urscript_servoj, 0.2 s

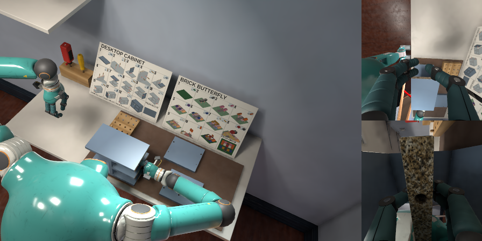R joints 59 63 -89 110 23 37 -152, 336 -23 97, 0 100 -1, 1 -1 -100, 9, tips 0 -13 144, 12 13 145, -12 13 146. L joints 148 96 -112 132 -60 87 59, 306 271 308, 1 1 -100, 100 1 1, 12, tips 0 16 145, 12 -14 147, -12 -14 146. Torso joints 469. Base. Camera -193 -351 1284, 58 14 -80, 41 -90 13
servoj([1.0316, 1.1014, -1.5475, 1.9211, 0.4078, 0.6389, -2.6574]) # right
rq_move(236) # right
set_thumb([0.000, -0.013, 0.144]) # right
set_index([0.012, 0.013, 0.145]) # right
set_middle([-0.012, 0.013, 0.146]) # right
servoj([2.5823, 1.6757, -1.9615, 2.3069, -1.0398, 1.5255, 1.0286]) # left
rq_move(230) # left
set_thumb([0.000, 0.016, 0.145]) # left
set_index([0.012, -0.014, 0.147]) # left
set_middle([-0.012, -0.014, 0.146]) # left
set_torso([0.469])
set_base([0.000, 0.000, 0.0000])

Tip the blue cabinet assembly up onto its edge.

servoj([1.0888, 1.1326, -1.5598, 1.9910, 0.4064, 0.5428, -2.6146]) # right
rq_move(255) # right
set_thumb([0.000, 0.016, 0.126]) # right
set_index([0.012, -0.009, 0.134]) # right
set_middle([-0.012, -0.011, 0.134]) # right
servoj([2.5831, 1.6777, -1.9612, 2.3079, -1.0399, 1.5264, 1.0284]) # left
set_thumb([0.000, 0.015, 0.145]) # left
set_index([0.012, -0.014, 0.146]) # left
set_base([0.000, 0.000, -0.0001])
